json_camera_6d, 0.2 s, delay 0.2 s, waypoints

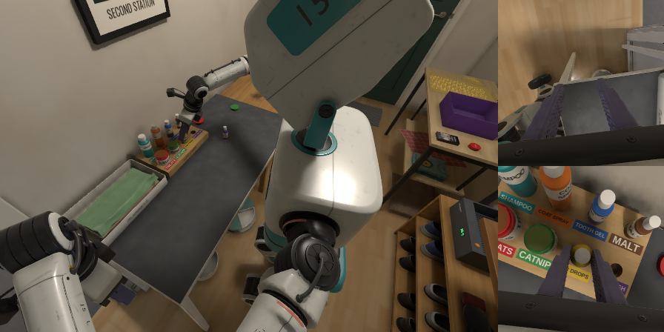R -286 -134 972, -41 54 74, 20 -73 65, 32. L -282 265 480, -5 65 76, -89 -37 26, 52. Base. Camera 728, 5 -66 -75
{"right": {"position": [-0.286, -0.134, 0.972], "rotation": [-0.889, -0.417, -0.190, 0.204, -0.732, 0.650], "gripper": 0.032}, "left": {"position": [-0.282, 0.265, 0.480], "rotation": [-0.452, 0.659, -0.601, -0.891, -0.372, 0.262], "gripper": 0.052}, "base": [0.000, 0.000, 0.000]}

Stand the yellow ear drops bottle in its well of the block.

{"right": {"position": [-0.286, -0.128, 0.979], "rotation": [-0.888, -0.417, -0.191, 0.204, -0.732, 0.651], "gripper": 0.001}, "left": {"position": [-0.282, 0.265, 0.480], "rotation": [-0.452, 0.659, -0.601, -0.890, -0.372, 0.262], "gripper": 0.052}, "base": [0.000, 0.000, 0.000]}
